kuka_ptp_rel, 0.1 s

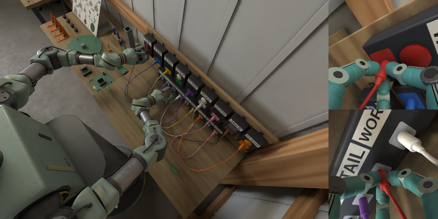R joints 62 -2 -105 66 18 -85 -47, 668 58 46, 94 -3 -35, -35 1 -94, 7, tips 0 -12 144, 10 7 145, -9 5 144. L joints 50 51 -63 103 20 -58 -95, 672 296 167, 93 -2 -37, 37 -1 93, 8, tips 0 12 144, 11 -7 145, -10 -6 144. Torso joints 415. Base. Camera 298 -285 894, 28 30 -91, 76 -65 2

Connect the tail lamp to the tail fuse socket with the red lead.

R: PTP_REL {A1 0.36, A2 -0.01, A3 -0.65, A4 0.45, A5 0.59, A6 -0.54, A7 0.68}
R: GRIP(0.0)
R: SET_thumb({thumb_x 0.0, thumb_y -13.1, thumb_z 7.1})
R: SET_index({index_x 18.0, index_y 11.9, index_z 12.0})
R: SET_middle({middle_x -17.1, middle_y 9.9, middle_z 12.0})
L: PTP_REL {A1 -0.05, A2 0.14, A3 0.06, A4 0.31, A5 0.01, A6 -0.18, A7 0.11}
L: GRIP(0.0)
L: SET_thumb({thumb_x 0.0, thumb_y 12.1, thumb_z 7.1})
L: SET_index({index_x 17.0, index_y -10.8, index_z 12.0})
L: SET_middle({middle_x -16.1, middle_y -9.8, middle_z 11.0})
SET_base({forward 0.6, left 0.0, turn_left -0.03})
